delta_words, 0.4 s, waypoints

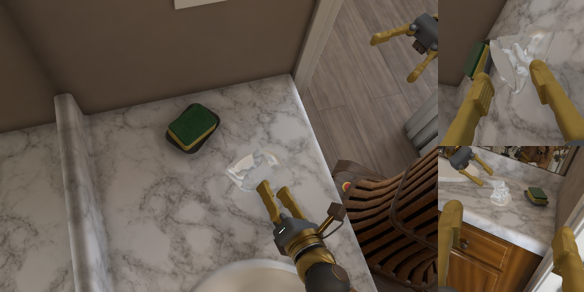R 396 701 538, -83 8 -55, -55 1 84, 100. L 133 773 256, -31 37 88, 77 63 0, 43. Camera 841, 3 91 42, 100 -3 0

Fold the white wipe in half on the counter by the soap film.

R right 0 L left 7 down 9 away 17 tipaway 0
